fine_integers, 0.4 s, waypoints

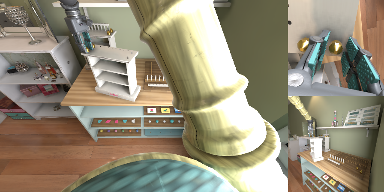R 842 -5 330, -1 0 -100, -58 81 0, 34. Base. Camera 123 -33 614, 63 -29 -73, -42 -91 0
84249,-521,32957,9536,-29848,34,3362,0,0,0

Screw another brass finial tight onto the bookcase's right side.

83939,-1370,36661,9479,-29860,11,3664,4,2,5
